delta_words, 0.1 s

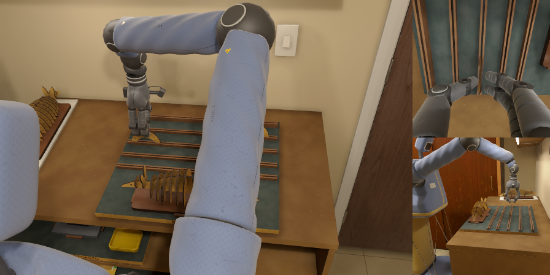R -241 817 1016, -1 100 -6, -15 -6 -99, 14, tips 0 -19 177, 15 17 178, -15 17 178. Base. Camera 905, -2 65 76, 100 4 0

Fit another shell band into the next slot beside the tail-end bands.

R left 1 down 5 tipaway 0t500499500i500500500m500500500 B500500500
